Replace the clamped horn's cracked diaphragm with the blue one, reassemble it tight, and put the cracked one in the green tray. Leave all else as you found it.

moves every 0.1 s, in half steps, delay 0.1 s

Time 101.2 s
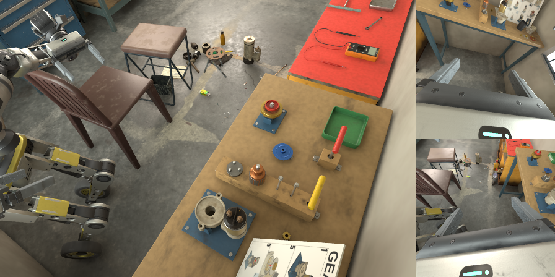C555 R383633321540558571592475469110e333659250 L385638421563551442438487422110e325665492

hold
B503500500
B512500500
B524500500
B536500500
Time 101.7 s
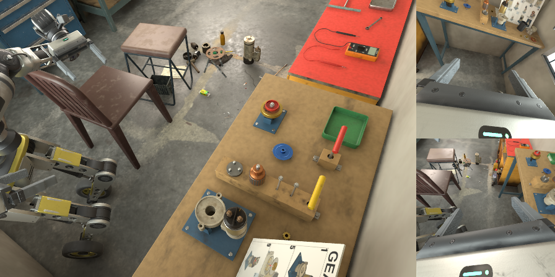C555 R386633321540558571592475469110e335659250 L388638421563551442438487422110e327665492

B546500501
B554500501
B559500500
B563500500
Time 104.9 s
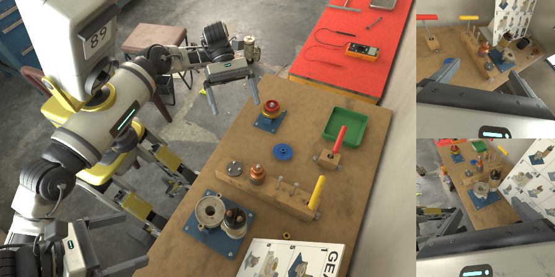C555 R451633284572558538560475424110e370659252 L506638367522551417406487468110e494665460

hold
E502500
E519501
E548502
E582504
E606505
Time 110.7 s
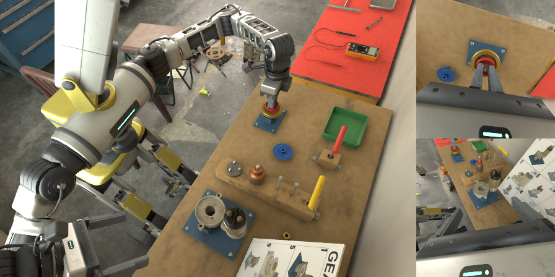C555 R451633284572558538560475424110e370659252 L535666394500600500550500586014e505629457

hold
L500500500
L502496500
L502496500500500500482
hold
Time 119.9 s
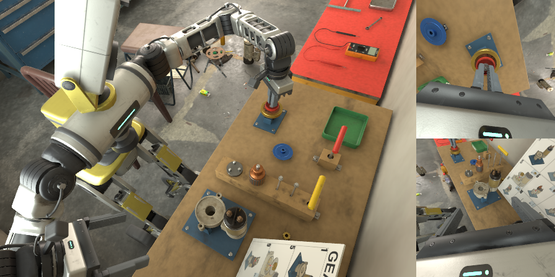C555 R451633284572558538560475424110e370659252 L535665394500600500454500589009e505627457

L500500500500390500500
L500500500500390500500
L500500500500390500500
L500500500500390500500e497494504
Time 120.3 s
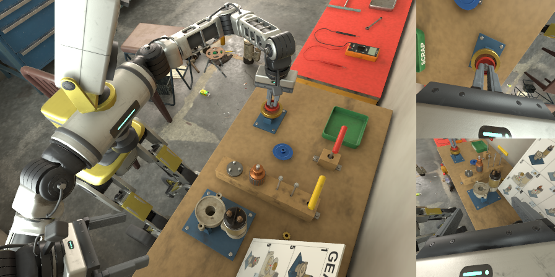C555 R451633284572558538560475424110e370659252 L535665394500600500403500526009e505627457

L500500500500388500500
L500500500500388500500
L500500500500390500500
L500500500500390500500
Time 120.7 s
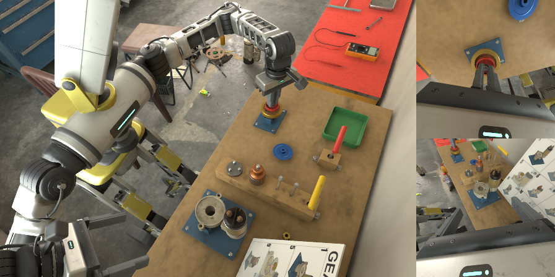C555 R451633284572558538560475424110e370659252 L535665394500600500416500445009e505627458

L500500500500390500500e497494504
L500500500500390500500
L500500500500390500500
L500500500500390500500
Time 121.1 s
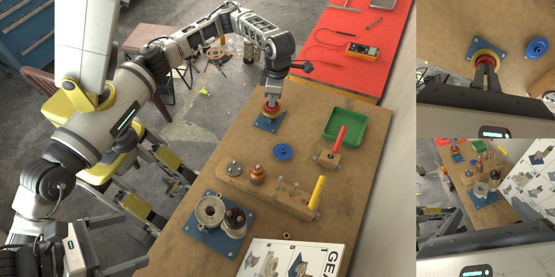C555 R451633284572558538560475424110e370659252 L535665394500600500484500401009e505626458

L500500500500390500500
L500500500502390500500
L500500500502390500500e500492498
L500500500500392500500
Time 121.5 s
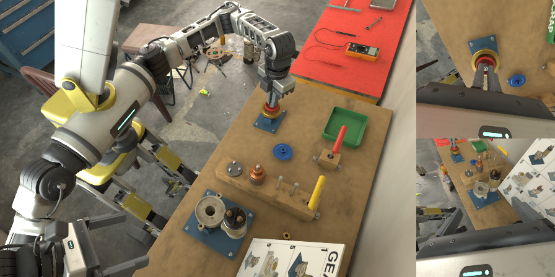C555 R451633284572558538560475424110e370659252 L535665394500600500562500422009e505626458

L500500500500406500500
L500500500500426500500
L500500500500450500500
L500500500500468500510
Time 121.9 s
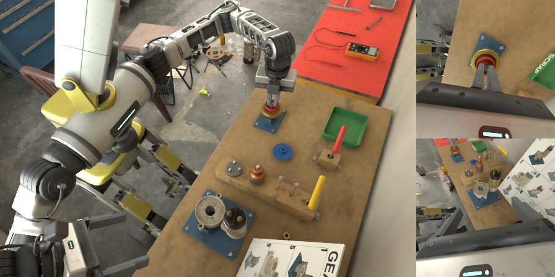C555 R451633284572558538560475424110e370659252 L535665394500600500597500475009e505625458

L500500500500484500508
hold
hold
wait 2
L500500500500534500500
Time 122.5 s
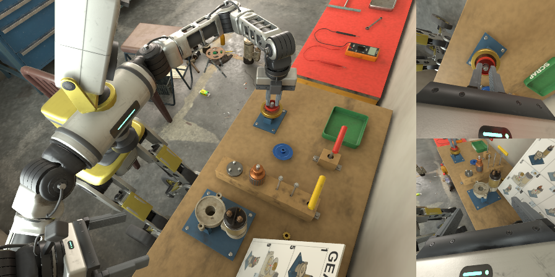C555 R451633284572558538560475424110e370659252 L535665394500600500599500485017e505625458

L500500500500568500500
L500500500500590500500
L500500500500604500500e500498500
L500500500500610500500
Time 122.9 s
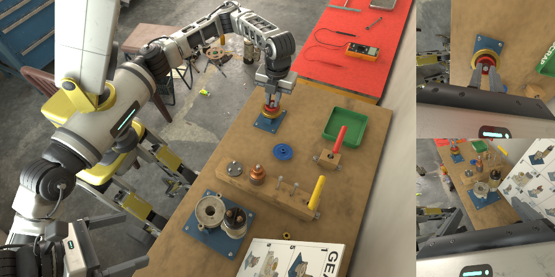C555 R451633284572558538560475424110e370659252 L535665394500600500583500445017e505626458

L500500500500610500500
L500500502500610500500
L500500500500610500500
L500500500500610500500e497496504
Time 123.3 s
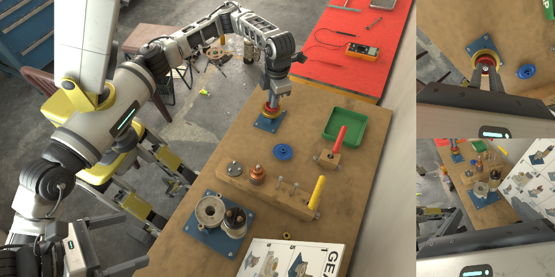C555 R451633284572558538560475424110e370660252 L535665394500600500515500401017e505626458

L500500500500610500500
L500500500500610500500
L500500500500610500500
L500500500500610500500
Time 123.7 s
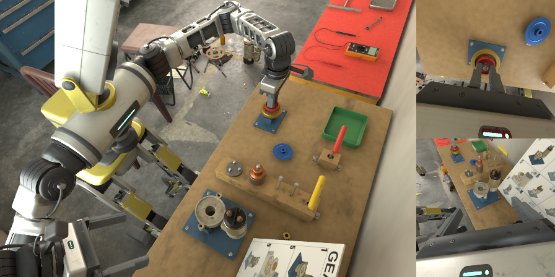C555 R451633284572558538560475424110e370659252 L535665394500600500437500422017e505626458

L500500500500610500500
L500500500500610500500
L500500500500612500500e500496498
L500500500500612500500
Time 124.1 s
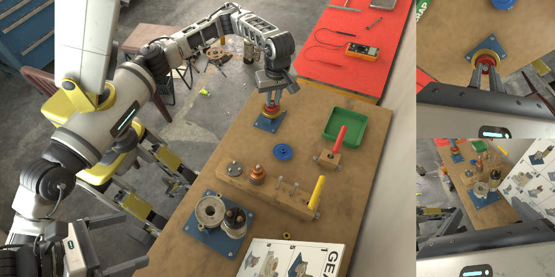C555 R451633284572558538560475424110e370659252 L535665394500600500400500494017e505627458

L500500500500610500500
L500500500500610502500
L500500500500610502500
L500500500500610500500
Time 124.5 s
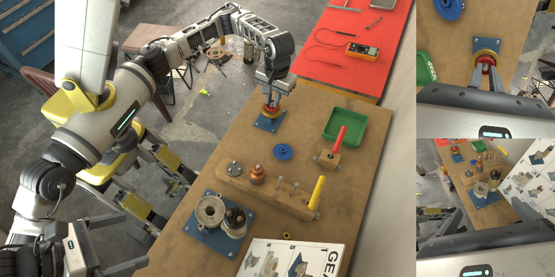C555 R451633284572558538560475424110e370659252 L535665394500600500429500570017e505627458

L500500500500610500500e500494498
L500500500500610500500
L500500500500608500500
L500500500500594500500
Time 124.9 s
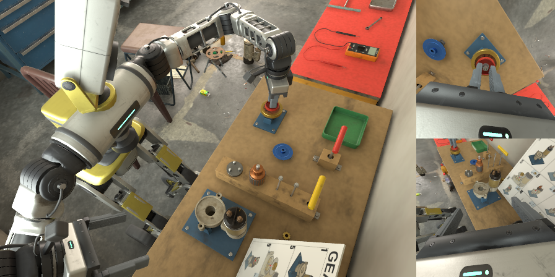C555 R451633284572558538560475424110e370659252 L535665394500600500504500600017e505627458

L500500500500574500500
L500500500500550500500
L500500500500530500500
L500500500500514500500
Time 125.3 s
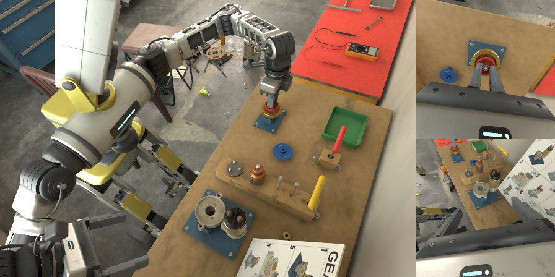C555 R451633284572558538560475424110e370659252 L535665394500600500558500582017e505628457

hold
hold
L500500500500500500483
hold
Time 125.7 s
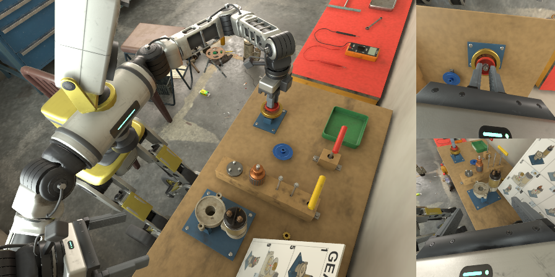C555 R451633284572558538560475424110e370659252 L535665394500600500563500578017e505628457

hold
hold
L500500500500494500500
L500500500500466500500
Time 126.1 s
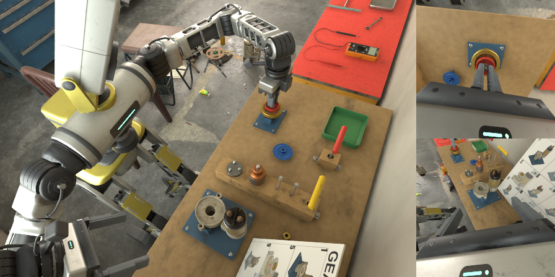C555 R451633284572558538560475424110e370659252 L535665394500600500563500578009e505628457

L500500500500436500500
L500500500500412500500
L500500500500396500500e497494504
L500500500500390500500
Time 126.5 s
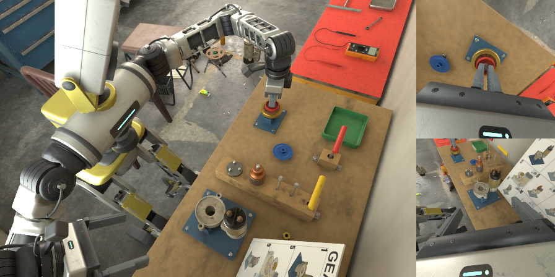C555 R451633284572558538560475424110e370659252 L535665394500600500515500599009e505628457

L500500500500390500500
L500500500500390500500
L500500500500390500500
L500500500500390500500
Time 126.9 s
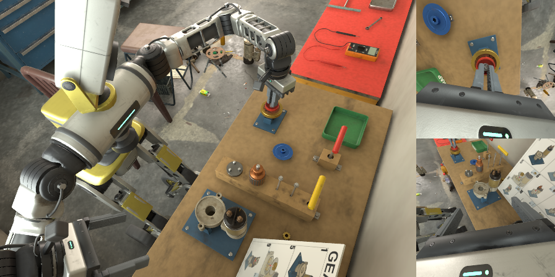C555 R451633284572558538560475424110e370659252 L535665394500600500436500577009e505628457

L500500500500390500500e497492504
L500500500500390500500
L500500500500390500500
L500500500500390500500
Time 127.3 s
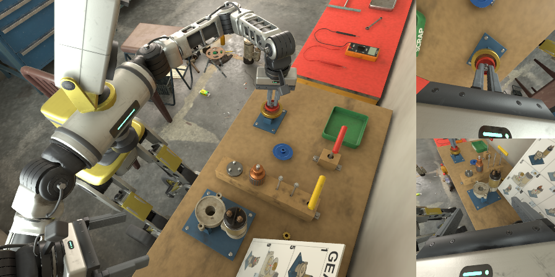C555 R451633284572558538560475424110e370659252 L535665394500600500400500505009e505627458

L500500500500390500500
L500500500500390500500
L500500500500390500500
L500500500500390500500e500494498
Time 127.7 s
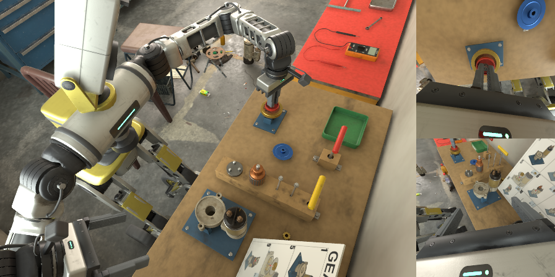C555 R451633284572558538560475424110e370660252 L535665394500600500429500430009e505627458

L500500500500388500500
L500500500500388500500
L500500500500390500500
L500500500500390500500e500494498
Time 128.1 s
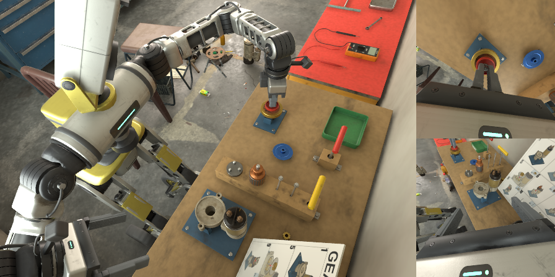C555 R451633284572558538560475424110e370659252 L535665394500600500505500400009e505626458

L500500500500390500500
L500500500500390500500
L500500500500392500500
L500500500500406500500
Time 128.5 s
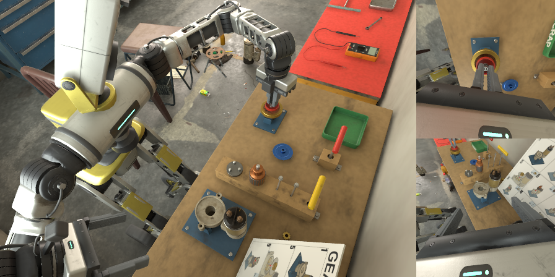C555 R451633284572558538560475424110e370659252 L535665394500600500577500436009e505626458

L500500500500426500500e497494504
L500500500500450500500
L500500500500470500510
L500500500500486500508
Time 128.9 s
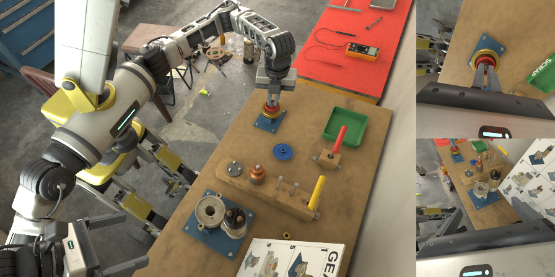C555 R451633284572558538560475424110e370659252 L535665394500600500598500481009e505625458

hold
hold
L500500500500500500500
hold
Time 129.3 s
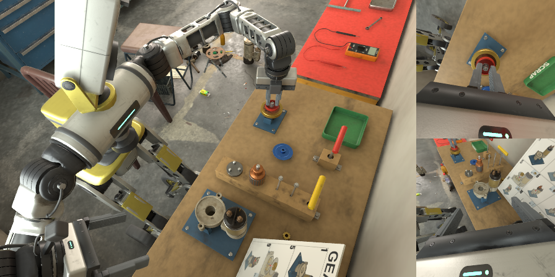C555 R451633284572558538560475424110e370659252 L535665394500600500599500484017e505625458

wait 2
L500500500500532500500
L500500500500568500500
L500500500500592500500
L500500500500604500500
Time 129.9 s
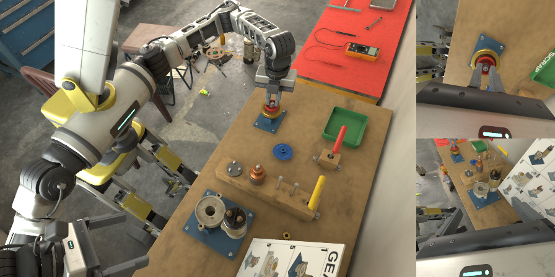C555 R451633284572558538560475424110e370659252 L535665394500600500592500461017e505625458

L500500500500608500500
L500500500500610500500e500500500
L500500500500610500500
L500500500500610500500
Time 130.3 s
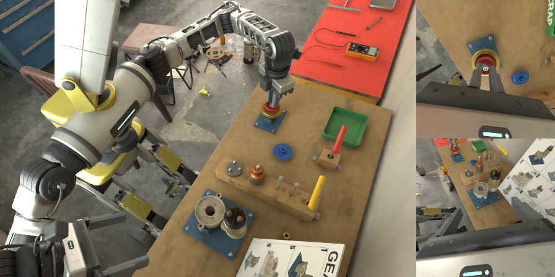C555 R451633284572558538560475424110e370659252 L535665394500600500535500406017e505626458

L500502500500610500500
L500500500500610500500e500496498
L500500500500610500500
L500498500500610500500
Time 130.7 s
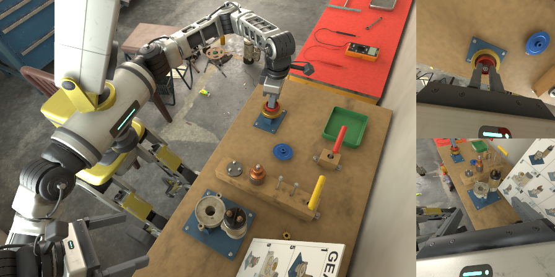C555 R451633284572558538560475424110e370660252 L535665394500600500455500411017e505626458

L500500500500610500500
L500500500500610500500
L500500500500612500500
L500500500500612500500e500500500
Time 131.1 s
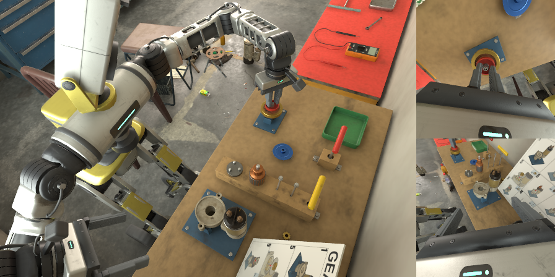C555 R451633284572558538560475424110e370659252 L535665394500600500404500474017e505627457

L500500500500610500500
L500500500500610500500
L500500500500610500500
L500500500500610500500e500496498
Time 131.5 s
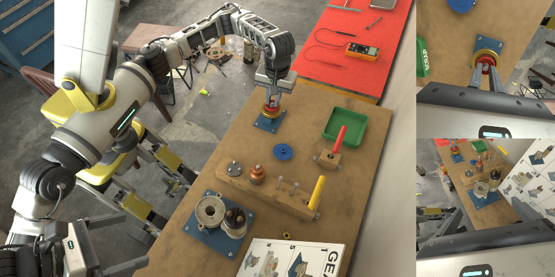C555 R451633284572558538560475424110e370660252 L535665394500600500416500554017e505627457

L500500500500610500500
L500500500500610500500
L500500500500610500500
L500500500502608500500
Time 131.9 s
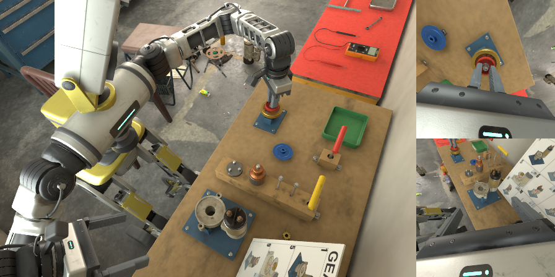C555 R451633284572558538560475424110e370660252 L535665394500600500484500599017e505627458

L500500500502594500500
L500500500500574500500
L500500500500550500500
L500500500500530500500
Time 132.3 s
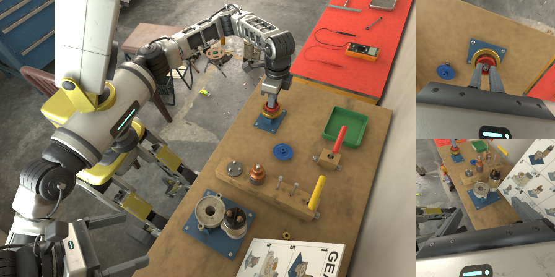C555 R451633284572558538560475424110e370659252 L535665394500600500551500586017e505628457

L500500500500514500500
hold
hold
L500500500500500500483
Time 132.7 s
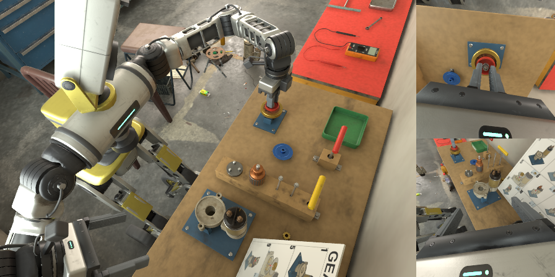C555 R451633284572558538560475424110e370659252 L535665394500600500563500578017e505629457

hold
hold
hold
L500500500500494500500
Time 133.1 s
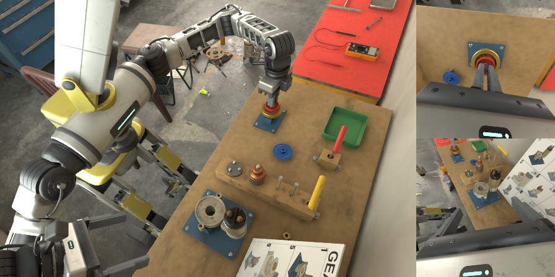C555 R451633284572558538560475424110e370659252 L535665394500600500563500578009e505629457

L500500500500466500500e500494498
L500500500500436500500
L500500500500412500500
L500500500500396500500
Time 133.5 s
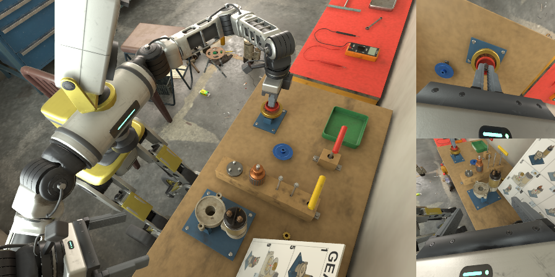C555 R451633284572558538560475424110e370660252 L535665394500600500534500594009e505628457

L500500500500390500500e497494504
L500500500500390500500
L500500500500390500500
L500500500500390500500
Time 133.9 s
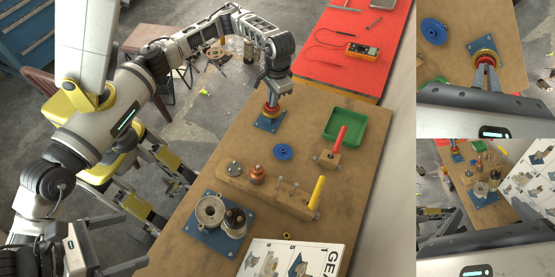C555 R451633284572558538560475424110e370659252 L535665394500600500454500589009e505627457

L500500500500390500500
L500500500500390500500
L500500500500390500500e497492504
L500500500500390500500
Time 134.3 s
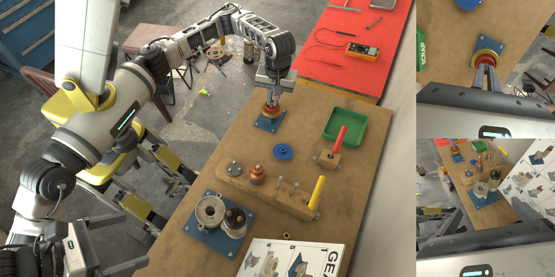C555 R451633284572558538560475424110e370659252 L535665394500600500403500526009e505627457

L500500500500390500500
L500500500500390500500
L500500500500390498500
L500500500500390498500
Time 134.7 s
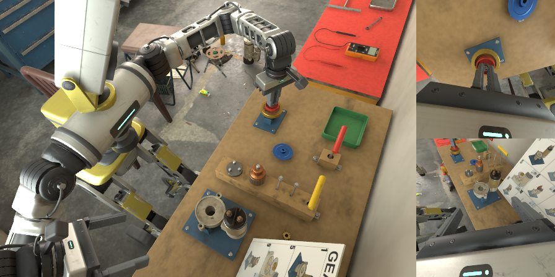C555 R451633284572558538560475424110e370660252 L535665394500600500416500446009e505626458

L500500500500390500500
L500500500500388500500e500494498
L500500500500388500500
L500500500500390500500
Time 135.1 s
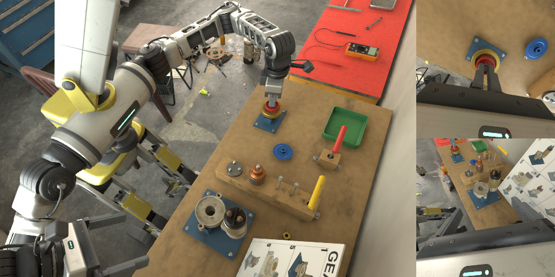C555 R451633284572558538560475424110e370660252 L535665394500600500484500401009e505626458

L500500500500390500500
L500500500500390500500e497494504
L500500500500390500500
L500500500500392500500
